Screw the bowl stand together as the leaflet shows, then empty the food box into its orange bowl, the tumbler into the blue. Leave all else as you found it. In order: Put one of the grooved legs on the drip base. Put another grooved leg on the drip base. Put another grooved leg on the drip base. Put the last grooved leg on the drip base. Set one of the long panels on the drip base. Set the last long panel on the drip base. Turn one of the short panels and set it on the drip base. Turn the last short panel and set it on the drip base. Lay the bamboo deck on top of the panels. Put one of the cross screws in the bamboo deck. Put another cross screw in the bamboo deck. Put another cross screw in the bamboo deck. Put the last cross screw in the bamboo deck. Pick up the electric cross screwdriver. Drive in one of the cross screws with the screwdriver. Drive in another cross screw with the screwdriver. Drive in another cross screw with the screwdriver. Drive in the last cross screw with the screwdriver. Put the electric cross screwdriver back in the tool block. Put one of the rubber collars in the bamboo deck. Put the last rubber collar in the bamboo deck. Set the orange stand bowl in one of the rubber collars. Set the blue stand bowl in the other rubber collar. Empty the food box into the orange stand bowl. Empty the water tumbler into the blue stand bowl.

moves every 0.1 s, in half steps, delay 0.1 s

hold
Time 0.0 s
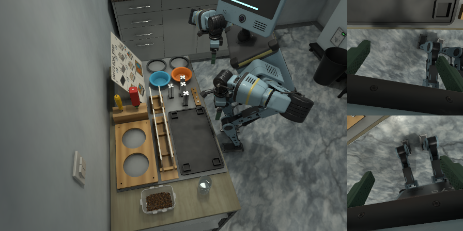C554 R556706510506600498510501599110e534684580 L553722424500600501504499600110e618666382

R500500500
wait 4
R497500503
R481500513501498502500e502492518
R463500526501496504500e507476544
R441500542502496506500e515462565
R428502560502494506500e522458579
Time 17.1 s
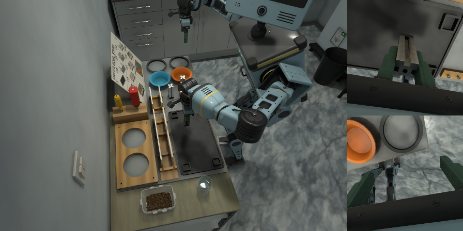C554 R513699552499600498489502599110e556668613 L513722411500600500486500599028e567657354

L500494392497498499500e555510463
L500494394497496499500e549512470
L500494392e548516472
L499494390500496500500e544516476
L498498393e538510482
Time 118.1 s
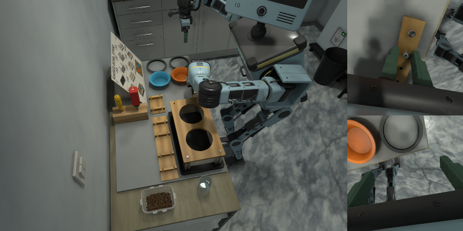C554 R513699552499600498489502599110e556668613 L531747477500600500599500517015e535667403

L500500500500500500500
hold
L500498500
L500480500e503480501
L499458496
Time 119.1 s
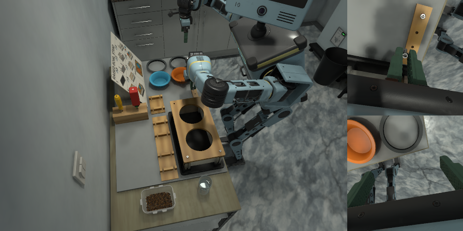C554 R513699552499600498489502599110e556668613 L525729470499600500599500517009e538658396

L445452428e526478448
L442454427
L442452427
L444454426
L445456428
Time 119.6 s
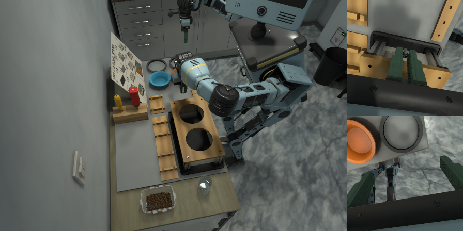C554 R513699552499600498489502599110e556668613 L509715451500600500599500517009e545654383

L446474432
L453496440
L469518460500498500500e503508490
L488530483
L497524499
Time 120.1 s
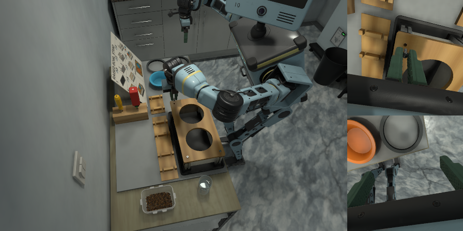C554 R513699551499600498489502599110e556668613 L498713437500600500598500518009e548655377

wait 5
L501500502
hold
hold
hold
L502502499
L502508499498500501500
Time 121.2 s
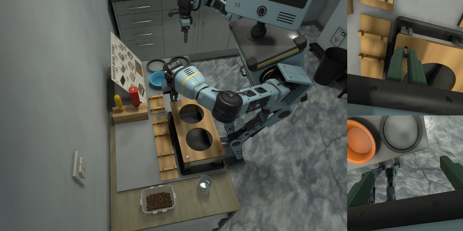C554 R513699552499600498489502599110e556668613 L498715437500600500598500518009e548656377

L502510499
L500510500
L500508500
L500508500
L500508500
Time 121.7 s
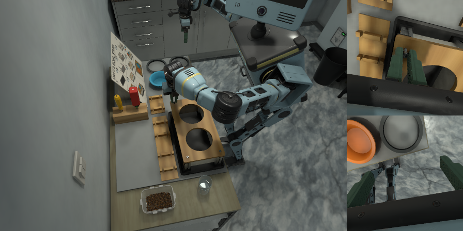C554 R513699552499600498489502599110e556668613 L498718437499600499598501518009e547657377

L500510500
L500510500
L500508500
L500508500
L500508500
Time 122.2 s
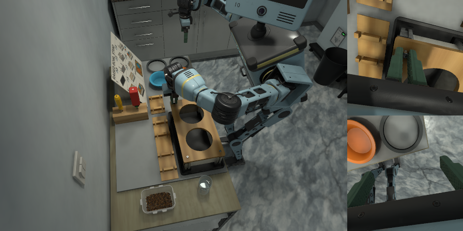C554 R513699552499600498489502599110e556668613 L498720437499600499598501518009e547658377

L500508500
hold
hold
L500502500500500500514
L500502500500500500512
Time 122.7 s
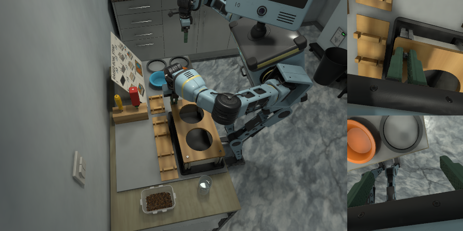C554 R513699552499600498489502599110e556668613 L498721437499600499598501518010e547659376

L500502500
hold
L500492500
L501474502
L508460512
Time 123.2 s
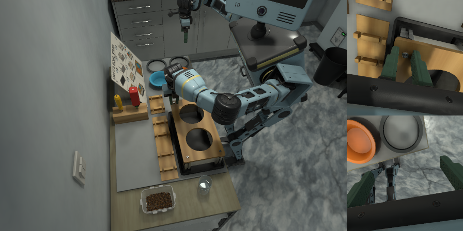C554 R513699552499600498489502599110e556668613 L498720437499600499598501518021e547659376

L524464538e499472515
L537482563
L546510577
L550530582
L548536583e475506549
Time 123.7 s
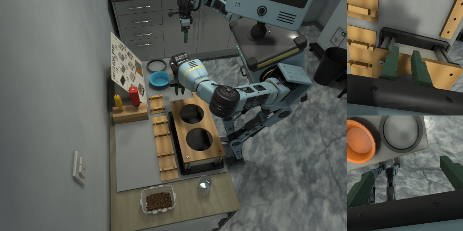C554 R513699552499600498489502599110e556668613 L507716451499600499598501518021e545654382

L549536584502502499500e476502553
L551536584
L550536582
L550538582
L547540579
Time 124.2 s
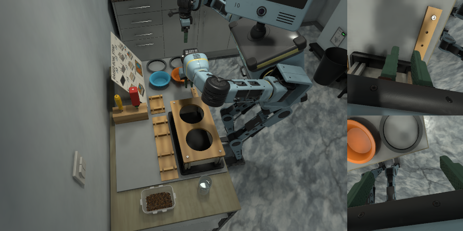C554 R513699552499600498489502599110e556668613 L522727475499600500599501517021e538657400

L542548570e483522565
L531550553e488522549
L519548529e492522531
L508536510e495520510
L501516502e498510501
